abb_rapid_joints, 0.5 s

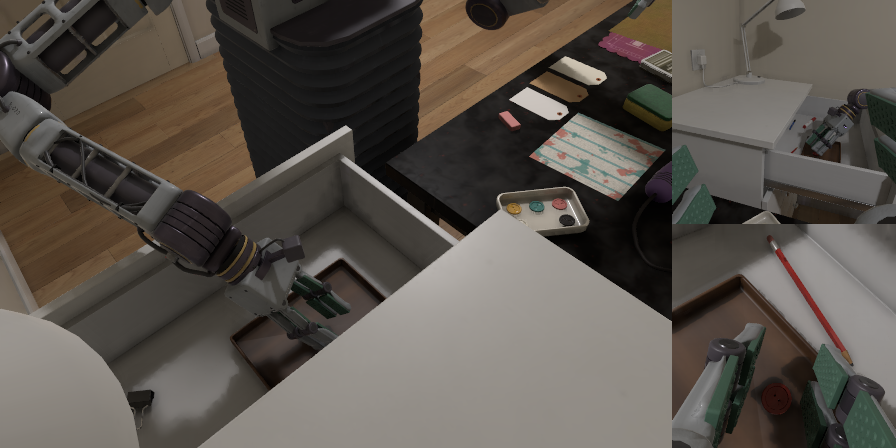R joints -21 72 7 112 84 -43 157, 546 -406 27, 55 38 -74, 56 -83 -1, 39. L joints 19 24 3 117 -81 74 -21, 539 134 318, 26 -96 -7, -90 -27 35, 112. Torso joints 247. Camera 881 -585 669, -55 36 -75, 63 77 -9
T_ROB_R: MoveAbsJ [-21.0,72.0,6.7,111.8,84.4,-42.5,156.9], vmax, fine, tool0;
T_ROB_R: g_MoveTo 39.4;
T_ROB_L: MoveAbsJ [18.5,23.9,3.2,117.2,-81.2,74.4,-21.4], vmax, fine, tool0;
T_ROB_L: g_MoveTo 112.0;
Set_torso [246.7];

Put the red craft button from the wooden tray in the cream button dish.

T_ROB_R: MoveAbsJ [-20.1,72.1,4.5,110.9,84.5,-41.2,156.2], vmax, fine, tool0;
T_ROB_L: MoveAbsJ [18.4,23.9,3.2,117.2,-81.2,74.4,-21.5], vmax, fine, tool0;
Set_torso [248.0];
